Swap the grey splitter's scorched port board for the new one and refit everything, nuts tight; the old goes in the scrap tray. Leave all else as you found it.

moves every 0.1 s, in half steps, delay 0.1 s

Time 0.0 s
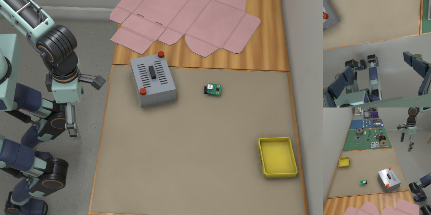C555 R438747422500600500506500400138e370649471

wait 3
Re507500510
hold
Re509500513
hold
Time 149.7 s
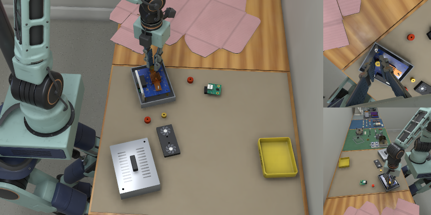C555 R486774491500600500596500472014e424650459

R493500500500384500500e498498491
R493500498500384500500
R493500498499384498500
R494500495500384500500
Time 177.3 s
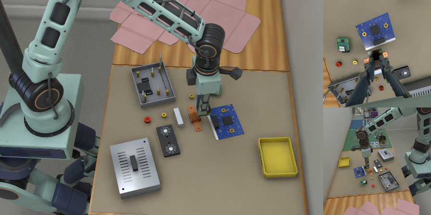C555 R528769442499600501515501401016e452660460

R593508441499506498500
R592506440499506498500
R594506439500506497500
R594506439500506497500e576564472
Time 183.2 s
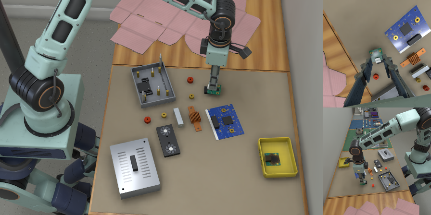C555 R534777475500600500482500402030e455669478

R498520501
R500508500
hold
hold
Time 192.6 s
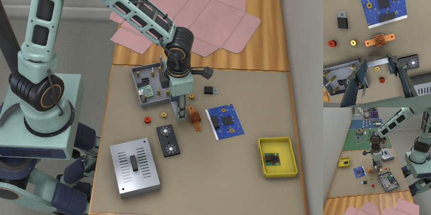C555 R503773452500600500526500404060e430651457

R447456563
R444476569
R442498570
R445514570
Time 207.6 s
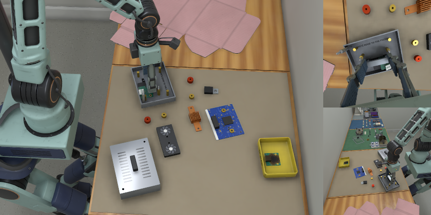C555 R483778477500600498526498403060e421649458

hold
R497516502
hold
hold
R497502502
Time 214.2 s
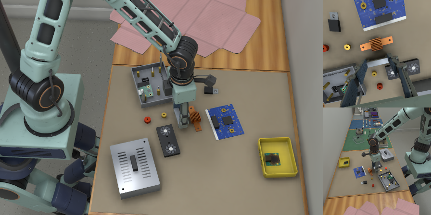C555 R508782447500600501525501403069e442657464

hold
hold
hold
R498478504e481494501
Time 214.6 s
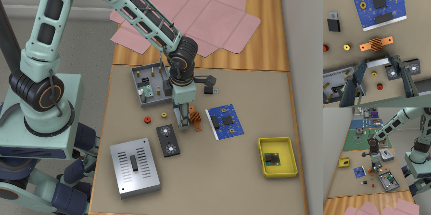C555 R507782447500600500525500403069e442657465

R492456509500500500479
R471446529
R451448548
R439460559
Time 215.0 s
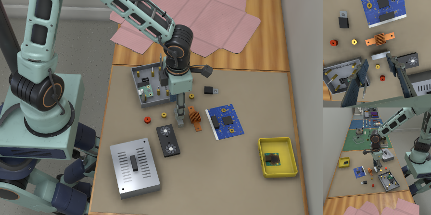C555 R502771453500600500525500403047e430651459

R435476563
R434498566
R437516563
R448526551
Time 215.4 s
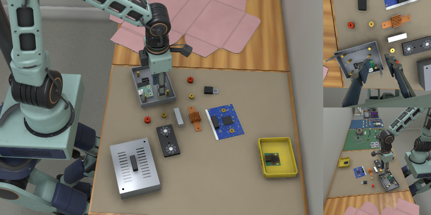C555 R486771468500600500525500403048e419648448

R465526533
R483516517
R495506506500498500500
hold
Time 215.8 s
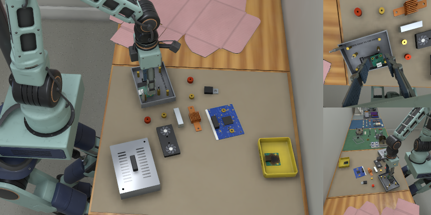C555 R483774471500600499526499403048e419648449

hold
R499502496512500499500
R500506493523500498500
R499508488526500495500
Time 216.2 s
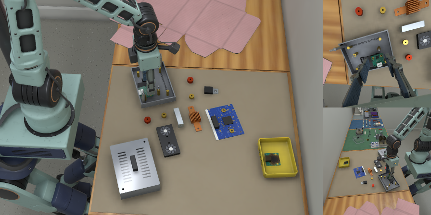C555 R483774470501600508526507404048e419647444

R500510493526500495500
R499516498
R501522502504500499500
R501522504
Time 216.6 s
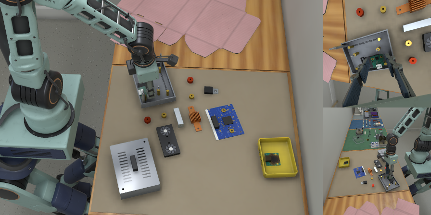C555 R483779470503598520526518405048e419647444

R500516503e508502534
R500512503
R501510502
hold
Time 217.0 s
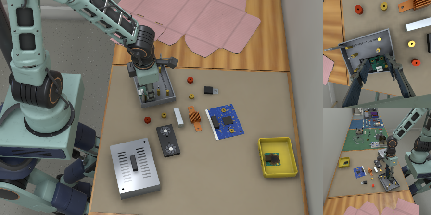C555 R483781470503598520526518405048e421648450

hold
hold
R500500503
R500502503500500500489
hold
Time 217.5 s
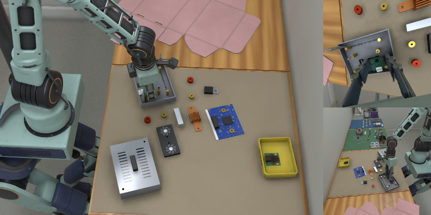C555 R483781470503598520526518405048e421648450

R500500500
hold
hold
R500500500500500500494
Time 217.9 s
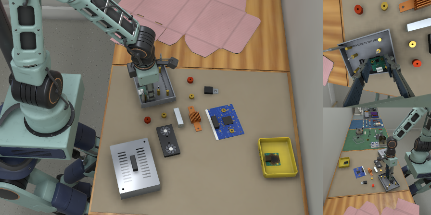C555 R483781470503598520526518405040e421648450

hold
hold
R500498500
R500494503
R498490507494500502500
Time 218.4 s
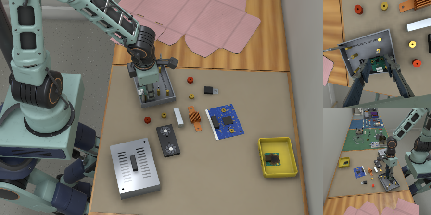C555 R483781470503598520526518405040e421648450

R498488511487500502500
R497488517481500501500
R495490521478500504500
R495496521481500504500
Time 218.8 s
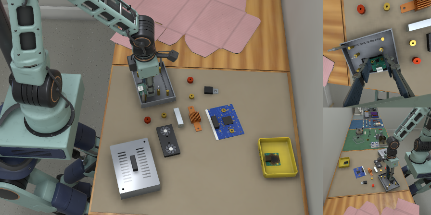C555 R482778473502600509526508404040e419648453

R495500521487500502500
R495502514493500500500
R497500510
hold
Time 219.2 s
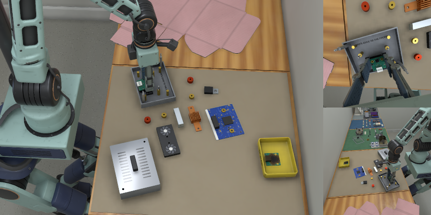C555 R481778477500600500526500403040e419649459

R500500500
hold
hold
R500506500
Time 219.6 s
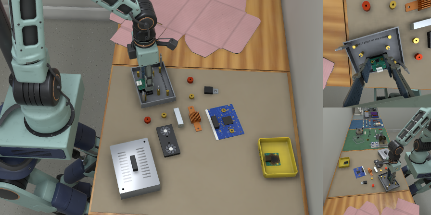C555 R481778477500600500526500403040e419649459

R500512500
R500512500
R500510500
R500508500
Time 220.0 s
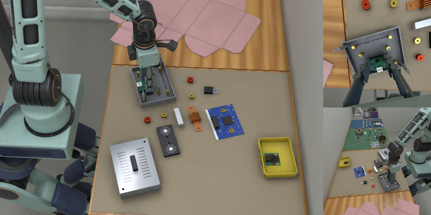C555 R481781477500600500526500403040e419650461

R500506500
hold
hold
R500502500
R500502500500500500510
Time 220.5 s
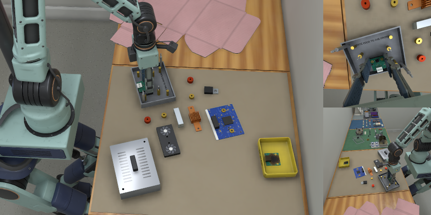C555 R481781477500600500526500403040e420650462

R500502500500500500507
hold
hold
hold
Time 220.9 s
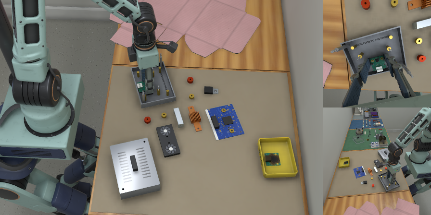C555 R481781477500600500526500403047e420650462

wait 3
Re507498490
R500496500
R500474500
R502448499
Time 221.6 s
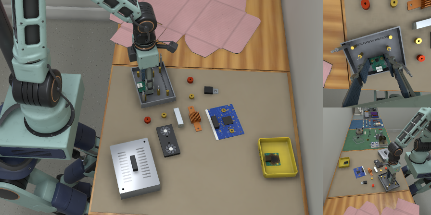C555 R481779477500600500526500403047e420649458

R505438494
R514444485500500500524
R532466462
R551488438
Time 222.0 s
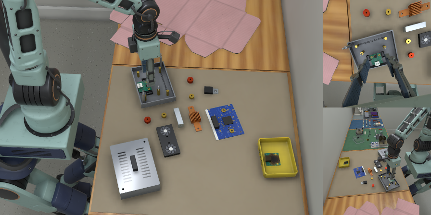C555 R485768473501600500526500403056e418647446

R565502423
R571506418
R570516419
R563526424
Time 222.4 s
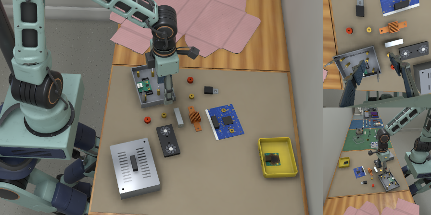C555 R499769456500600501526501403071e427650458

R551528440
R535520460
R517510480
hold
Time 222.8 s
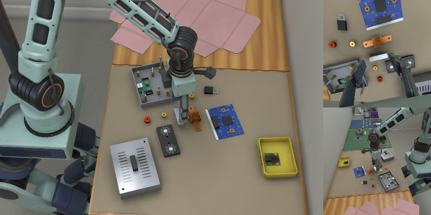C555 R507774446500600501526501403071e437654463

R500500500
hold
R500504500498502501497
R500522500
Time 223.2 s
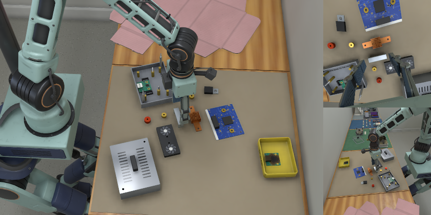C555 R507774446500600500526500403070e437654463

R501538502500502500500
R500536500
R498524501
R500510500
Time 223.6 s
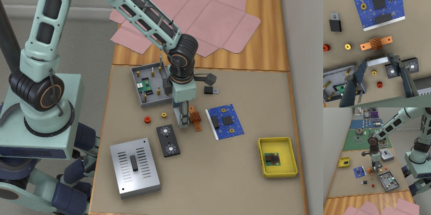C555 R507781447500600500525500403068e441657465

R500502500
hold
R500500500500500500460
R500500500500500500460
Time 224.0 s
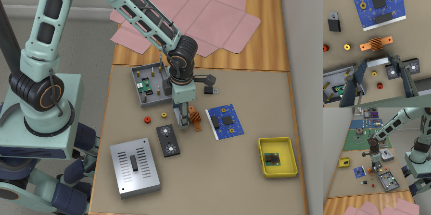C555 R507781447500600500525500403061e441657465

R500500500500500500460
R500500500500500500490
R500500500500500500490
R500500500500500500490
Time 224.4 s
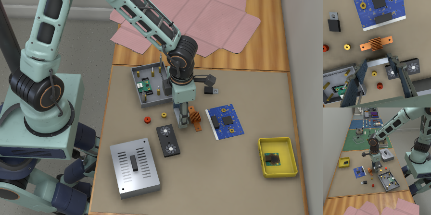C555 R507781447500600500525500403060e441657465

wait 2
R495482506
R487464517
R473448535
R460444550500498500500
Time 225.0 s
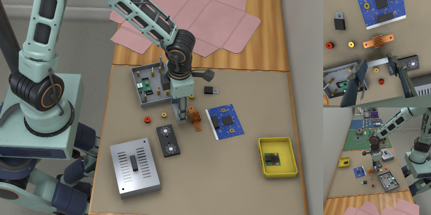C555 R504775451500600500525500403060e434653462

R449448560
R447458563
R445478567
R442498570
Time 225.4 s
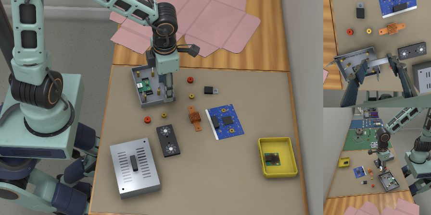C555 R493766464501600499526499403060e420648450

R444514569501498502500
R449524562
R466530542
R484532519
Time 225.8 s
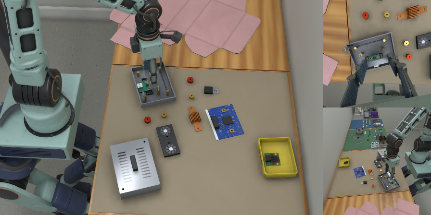C555 R483770477500600499527499404060e418647449

R495522506e500504527
hold
hold
hold
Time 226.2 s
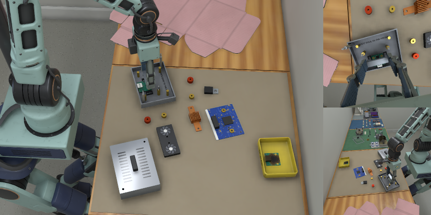C555 R482773478500600500527500404060e418648452

R500514500
R500526500
R500524500
R500516500
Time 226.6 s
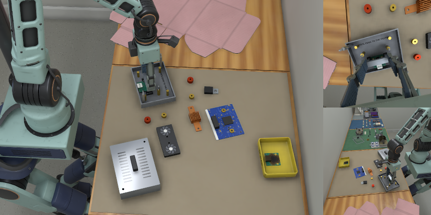C555 R482777478500600500527500404060e420649457

R499512498
R500510500
R500508500
R500506500
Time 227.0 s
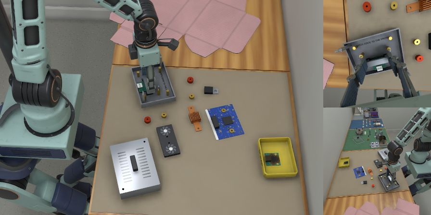C555 R482780478500600500527500404060e420650459

R500504500
hold
hold
R500508500
R500514500
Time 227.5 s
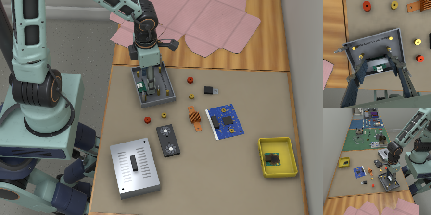C555 R482780478500600500527500404060e421650460

R500520500
R500526500
hold
R500528500
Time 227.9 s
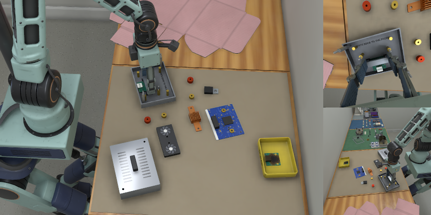C555 R482780478500600500527500404060e421650461

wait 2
R500518500
R500510500
R500502500
R500496500
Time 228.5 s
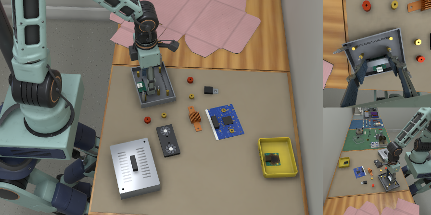C555 R482780478500600500527500404060e421650460

R500494500
R500492500
hold
R501492502
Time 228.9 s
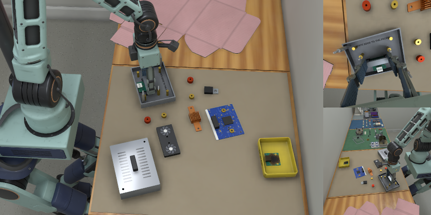C555 R482780477499600500527500404060e421650459

hold
hold
R500498500
R500502500500500500510
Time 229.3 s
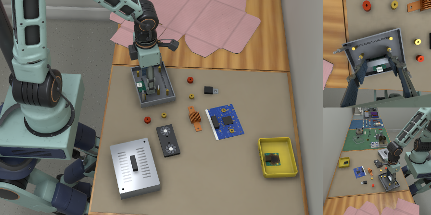C555 R482780478500600500527500404060e421650460

R500502500500500500508
hold
hold
hold
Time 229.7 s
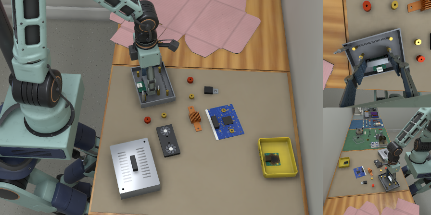C555 R482780478500600500527500404068e421650460

hold
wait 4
R499478498
R502454499
R508446494502494499500
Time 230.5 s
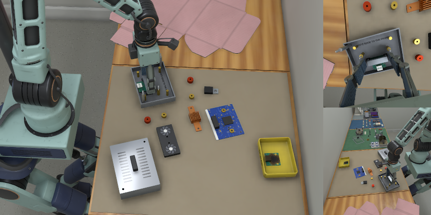C555 R482775477500600500527500404068e419648454

R519454489500484500460
R538470474500468500500
R554486463498454501500e514508537
R561496458498448501500e526512553
